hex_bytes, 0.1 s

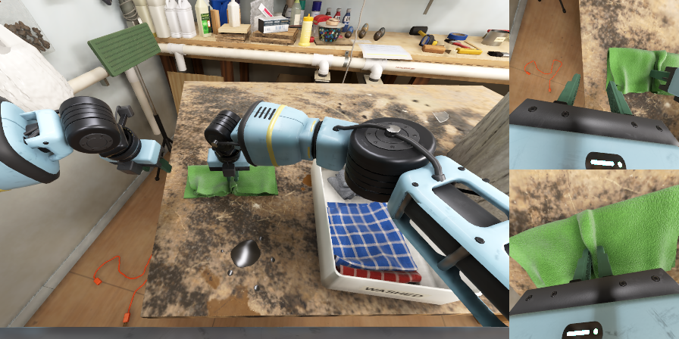R -70 464 399, -1 98 18, 100 0 2, 13. L -263 373 355, 4 91 41, 100 0 -8, 50. Base. Head 0 47. Camera 484, 0 73 68, 100 0 0

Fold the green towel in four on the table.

800800800800800800ED58008008008008008008C1800800800800800
